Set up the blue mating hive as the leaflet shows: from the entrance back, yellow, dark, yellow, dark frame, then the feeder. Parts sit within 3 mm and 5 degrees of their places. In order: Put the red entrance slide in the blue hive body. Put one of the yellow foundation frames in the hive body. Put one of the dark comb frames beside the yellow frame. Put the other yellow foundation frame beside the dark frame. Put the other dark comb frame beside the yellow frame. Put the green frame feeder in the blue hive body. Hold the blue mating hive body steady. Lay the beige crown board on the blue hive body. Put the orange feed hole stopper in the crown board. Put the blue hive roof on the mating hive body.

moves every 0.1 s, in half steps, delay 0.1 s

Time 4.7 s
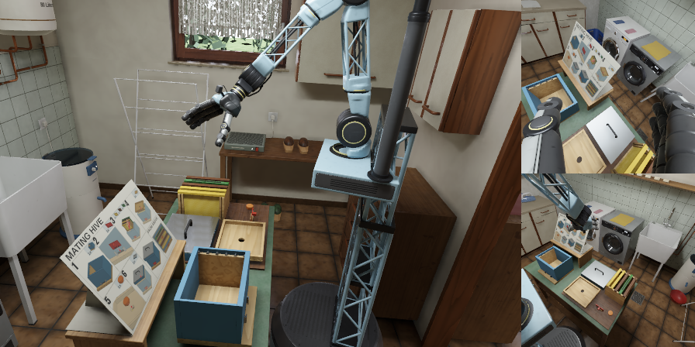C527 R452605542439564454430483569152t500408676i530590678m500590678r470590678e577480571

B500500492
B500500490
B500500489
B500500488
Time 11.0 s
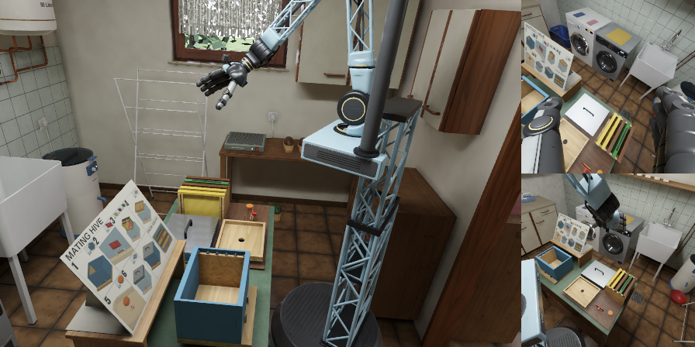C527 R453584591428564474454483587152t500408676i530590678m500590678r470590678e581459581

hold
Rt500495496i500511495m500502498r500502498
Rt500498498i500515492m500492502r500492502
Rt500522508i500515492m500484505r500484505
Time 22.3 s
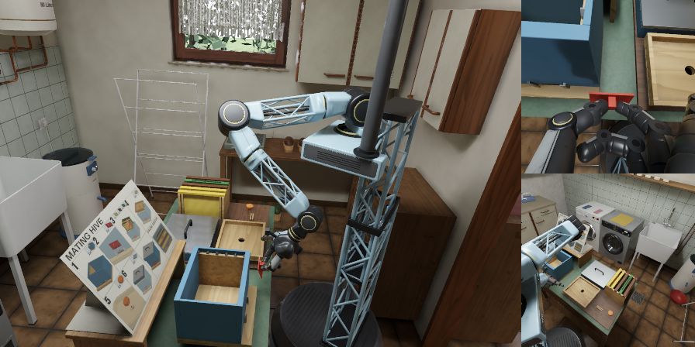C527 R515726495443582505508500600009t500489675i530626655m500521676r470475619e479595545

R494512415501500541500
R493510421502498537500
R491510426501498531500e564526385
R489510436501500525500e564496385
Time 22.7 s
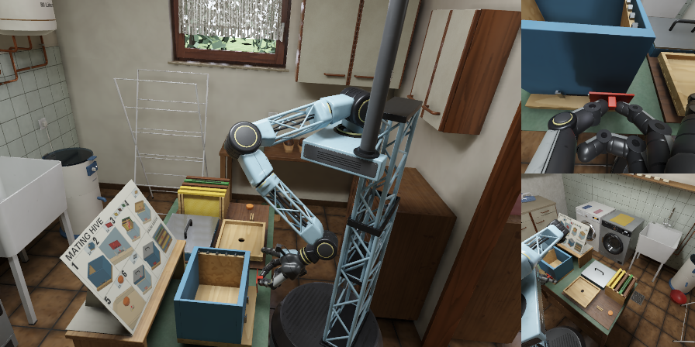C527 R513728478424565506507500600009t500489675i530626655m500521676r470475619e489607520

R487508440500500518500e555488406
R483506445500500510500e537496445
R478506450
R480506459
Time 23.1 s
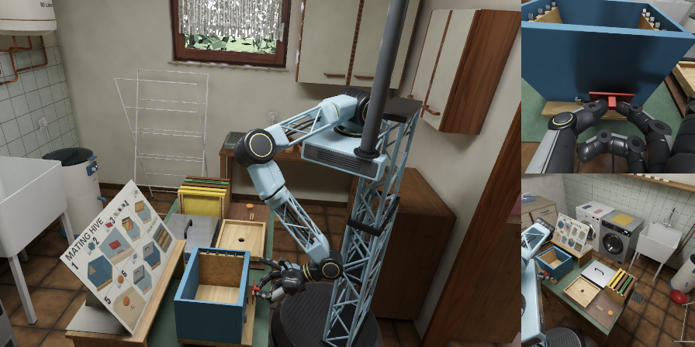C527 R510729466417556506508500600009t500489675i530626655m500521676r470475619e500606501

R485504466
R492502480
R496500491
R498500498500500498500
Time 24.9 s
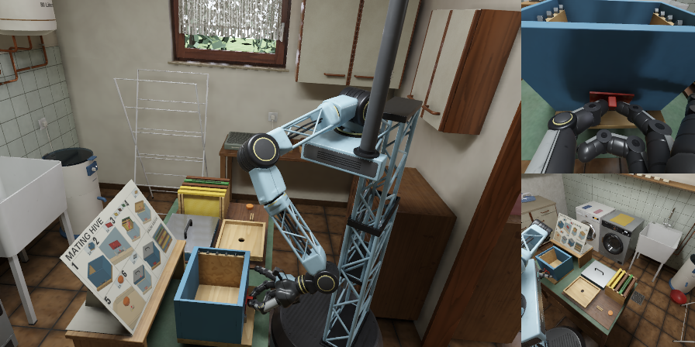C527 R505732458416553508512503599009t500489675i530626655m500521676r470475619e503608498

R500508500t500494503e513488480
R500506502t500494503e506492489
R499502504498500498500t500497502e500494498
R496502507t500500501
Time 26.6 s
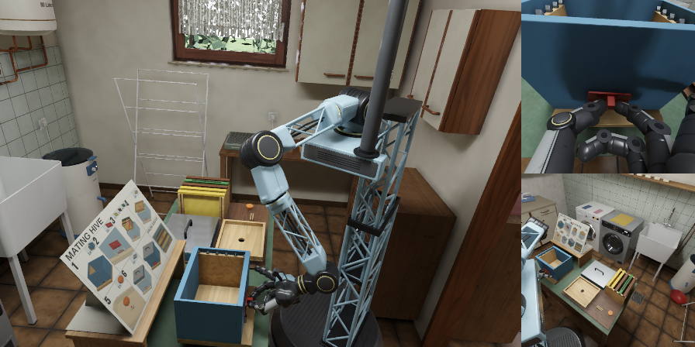C527 R505732458417555510511499599009t500487675i530626655m500520675r470475619e505604494

R500492498507500497500
hold
hold
hold
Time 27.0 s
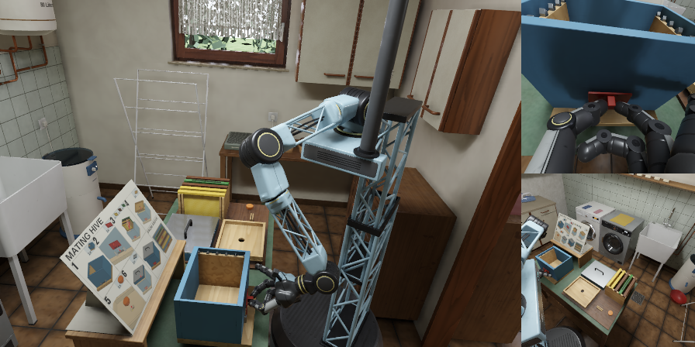C527 R506731458418556513512494599009t500488675i530626655m500520676r470475619e505603494

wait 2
R500500500500502502500
R500504500497504503500
R500506500497504505500
R500508500497504505500
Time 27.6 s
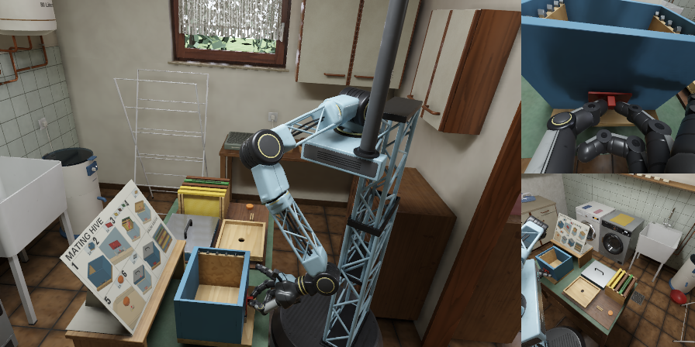C527 R505731457418555514514495599009t500488675i530626655m500520676r470475619e506603493

R500508502497504505500
R500508502497506505500
R500506502497504505500
R499504504
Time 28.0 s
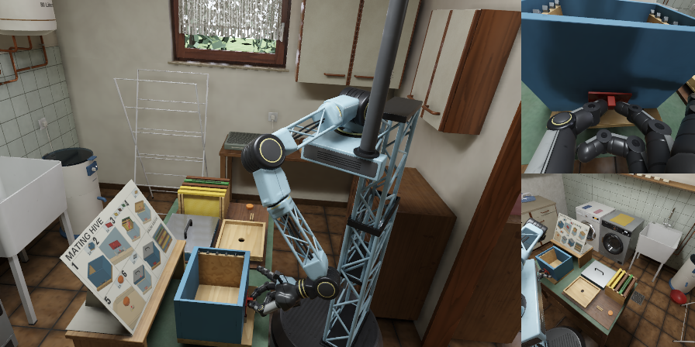C527 R505733458416552516517498598009t500488675i530626655m500520676r470475619e507607492

R501502506500500500500
R501500506
R501502504500500498500
R500504500502500498500
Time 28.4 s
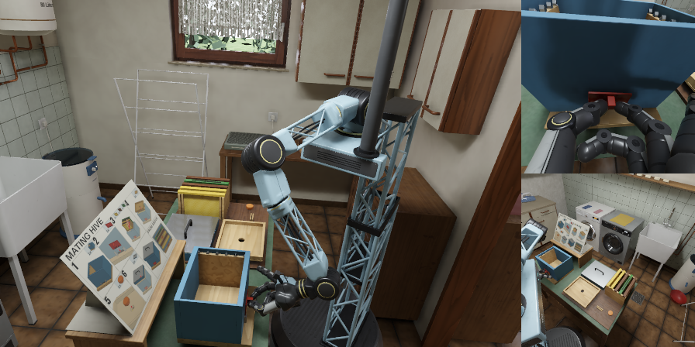C527 R505733459416552516517498598009t500488675i530626655m500520676r470475619e507608493

R500506500505500497500
R498506498507500497500
R500506498507500497500
R500506498505500497500
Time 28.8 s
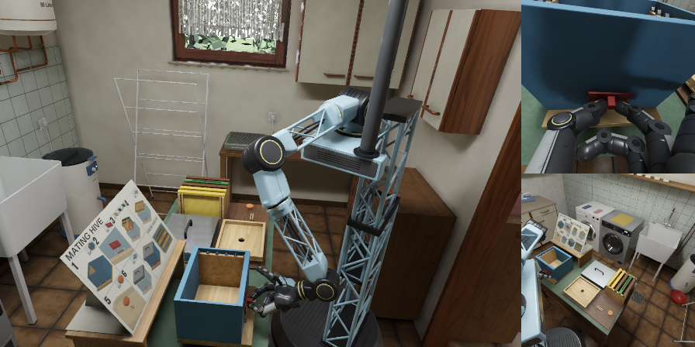C527 R505735458417553518517494598009t500488675i530626655m500520676r470475619e508608492

R502506498505500497500
R500506498
R501508496502500498500
R501508496504500499500e514494483
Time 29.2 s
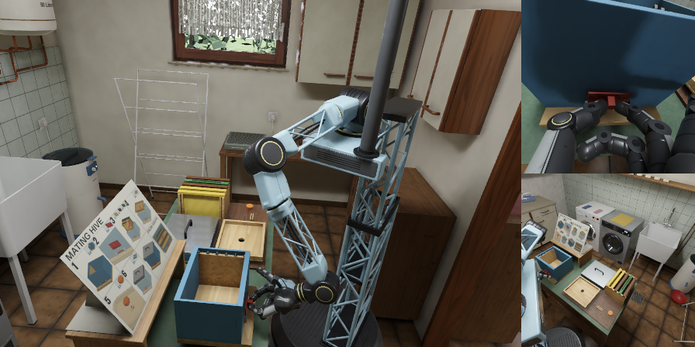C527 R505736458418553519517491598009t500488675i530626655m500520676r470475619e508609492

R500508498e517488477
R502508498502500498500e517488477
R502508500e511494486
R500508500
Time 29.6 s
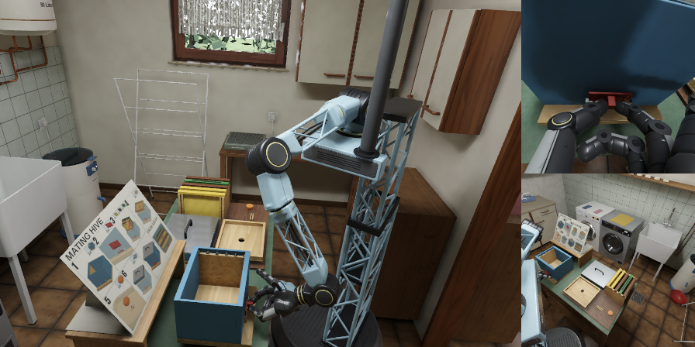C527 R505738457418554520517489598009t500488675i530626655m500521676r470475619e511608488

R500510500
R500510500
R500508500
hold
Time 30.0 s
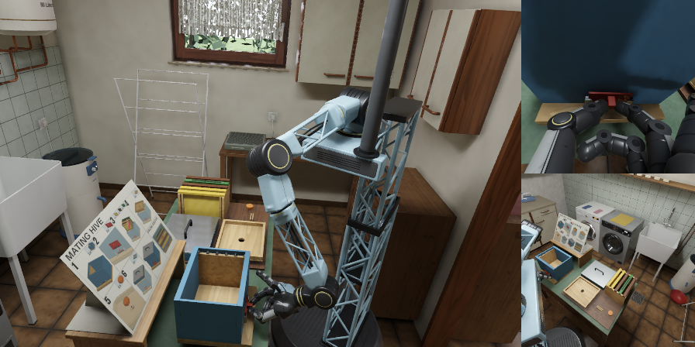C527 R505740457418554521517489598009t500488675i530626655m500521676r470475619e512608487

hold
hold
Rt500498502m500503499
Rt500497503
Rm500504499
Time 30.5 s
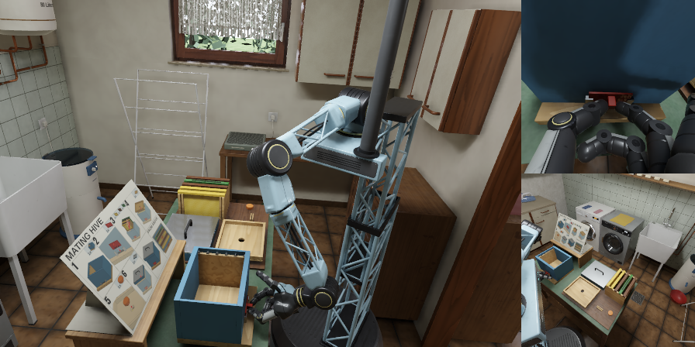C527 R505740457418554520517489598012t500488676i530626655m500523675r470475619e512609487

Rm500504499
Rm500506500
Rt500501499m500506501
Rt500503497m500504501
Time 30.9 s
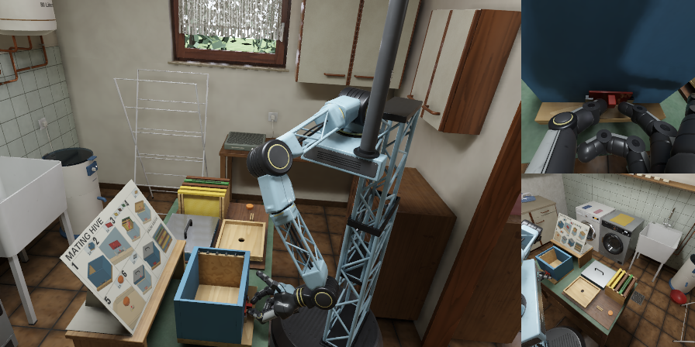C527 R505740457418554520517489598019t500486677i530626655m500528675r470475619e512609487

hold
Rt500501499m500500501
hold
Rt500499501m500499501
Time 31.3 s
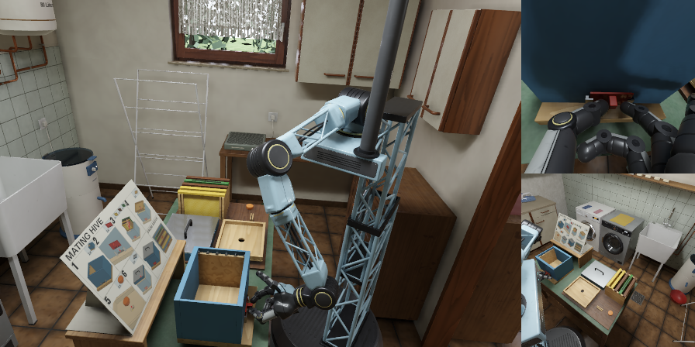C527 R505740457418554520517489598019t500489675i530626655m500531676r470475619e512609487

Rt500499501m500499501
R504498501
R513494499m500500501
R525488497498498500500
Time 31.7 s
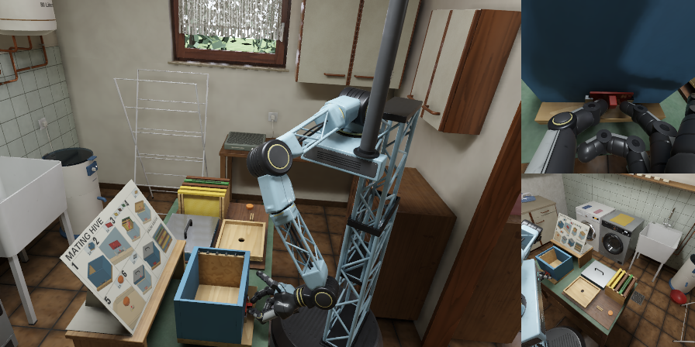C527 R506740457418554520517489598019t500487676i530626655m500530677r470475619e512609487

R540474496493494496500
R545462500485490493500
R536460504484488490500
R523468505486488491500
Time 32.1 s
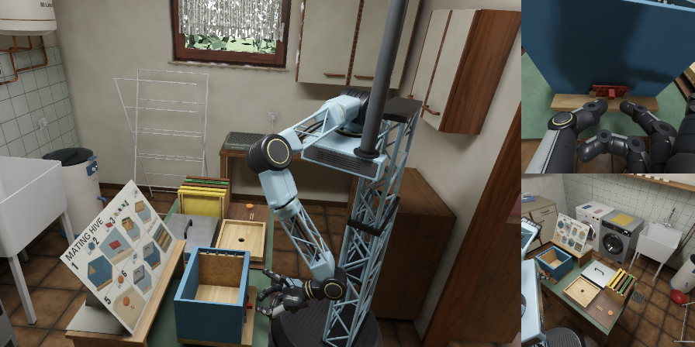C527 R514734457419558512512495599020t500487676i530626655m500530678r470475619e512605487

R514476503489492494500
R510484502493496494500
hold
hold
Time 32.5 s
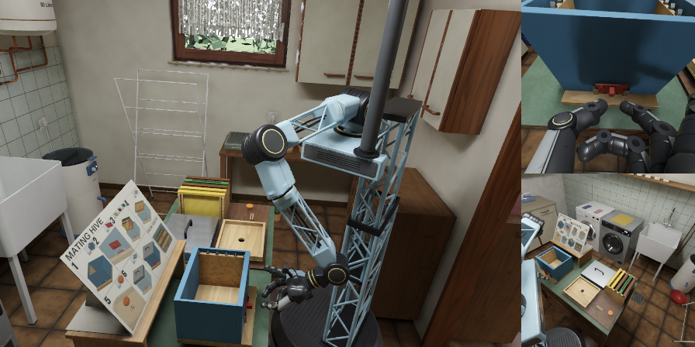C527 R516730457422562504506502600020t500487676i530626655m500530678r470475619e508598490

hold
hold
R500498518500498498500t500495500i500463523r500509526
R498494538499498494500i500459523m500496501r500543559
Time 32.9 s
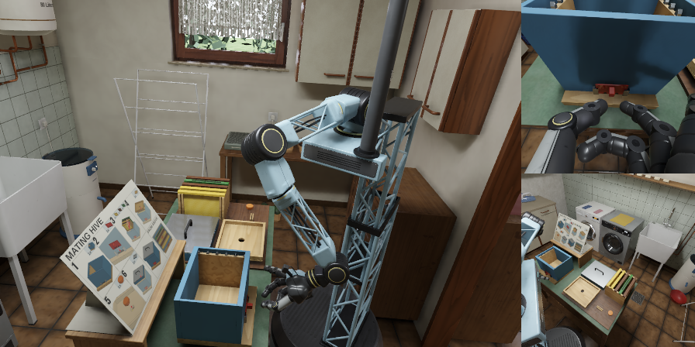C527 R516730457422562504506502600020t500487676i530625656m500530678r470475620e507598490

R495490569499500485500i500463517m500492501
R492488592500500480500i500479504m500490500r500531529
R490486610499500477500i500487501m500489500
R491486617499500475500i500489500m500494500
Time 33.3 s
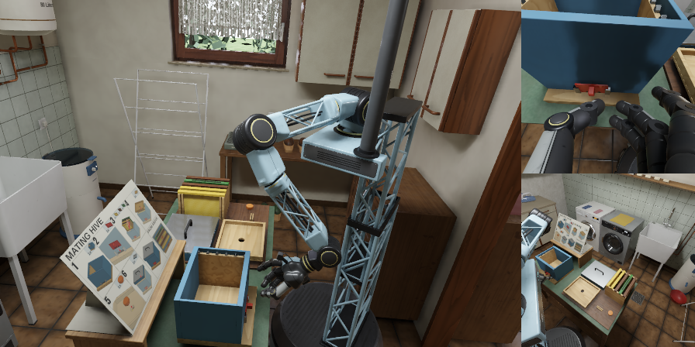C527 R516729472429570503505501600016t500483676i530580678m500522678r470514677e499593499

R491486617499500475500i500490500m500495500
R491486617501500476500i500489500e444448605
R487484616501502476500i500489500e451444610
R483482615501502476500i500489500e456438619
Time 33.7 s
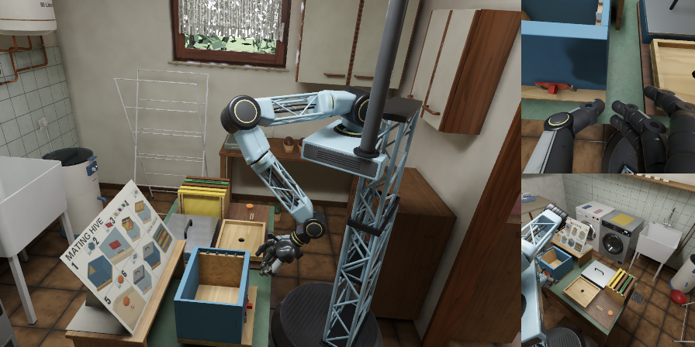C527 R514726496442581502505501600010t500482676i530567678m500516678r470515678e487583520

R477478614499500475500i500489500e464430625
R469472612499500477500i500489500
R462468608500500480500i500488500
R455466603500500482500i500488500
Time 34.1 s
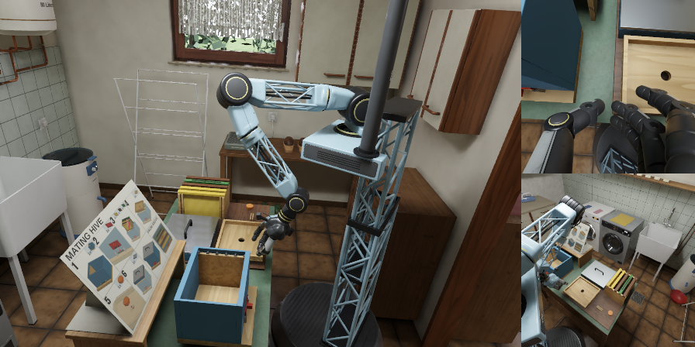C527 R510721519455589502506501600010t500482676i530553678m500516678r470515678e479569545

R448462599500500484500i500488500
R443458594499500485500i500489500
R436454588499500487500i500489500
R429452583501500488500i500488500e540392572
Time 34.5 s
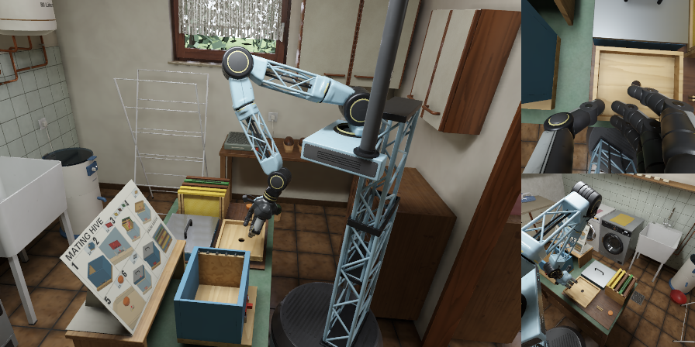C527 R499713540465594501505501600010t500482676i530539678m500516678r470515678e480550571

R426450578500500490500i500488500e544392553
R425450574500500490500i500488500
R425448574500500490500i500488500
R424448576500500492500i500489500
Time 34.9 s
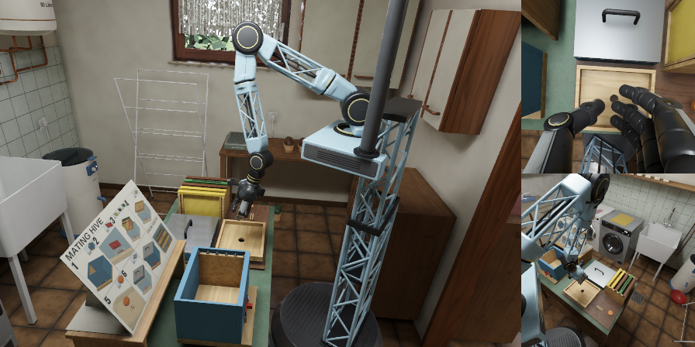C527 R484703556472596501505500600010t500482676i530525678m500516678r470515678e488529584

R426450576500502492500t500503499i500501500m500498500r500499500
R426452576500502492500t500500499i500496500m500499500r500501500
R421458579500500492500t500499500r500501500
R420466583500500490500m500501500
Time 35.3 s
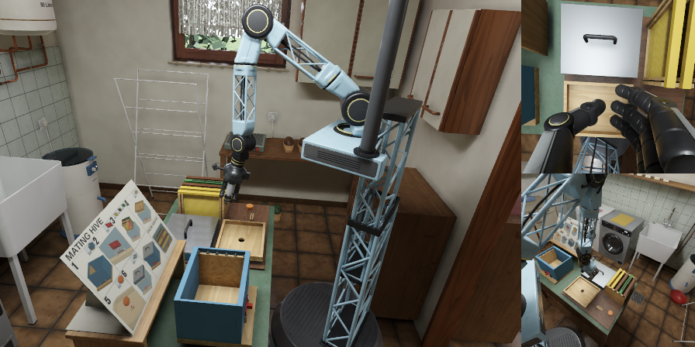C527 R469693572478597501506501600008t500483675i530519679m500515678r470515678e497513587

R424480586500500490500t500499501
R424492588500500492500
R425506590500498492500r500499500
R427516592500500490500
